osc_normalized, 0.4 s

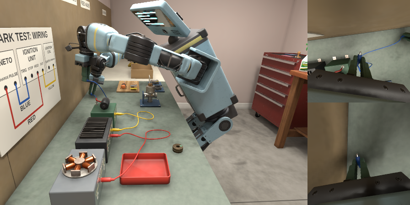R 646 -61 25, 27 0 -96, -91 -34 -26, 10. L 602 218 188, 13 -5 -99, -34 -94 0, 11. Base. Camera 347 1191 436, -8 -93 -35, -100 7 4

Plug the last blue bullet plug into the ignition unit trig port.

[-0.164, -0.018, 0.485, -0.043, 0.077, 0.256, 1.00, -0.424, -0.029, 0.295, 0.000, 0.000, 0.000, 1.00, 0.000, 0.000, 0.000]
